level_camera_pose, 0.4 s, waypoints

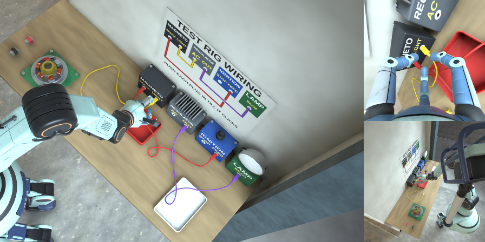R 100 1392 578, 47 64 61, -50 76 -42, 30, tips 0 -22 146, 20 11 147, -20 11 147. Base. Camera 1476, 15 92 35, 99 -16 0
R525848395547564561450576458030t500500500i500500500m500500500 B500500500

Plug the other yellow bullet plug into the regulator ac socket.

R513843391540581543447559439028t500501500i499500500m501500500
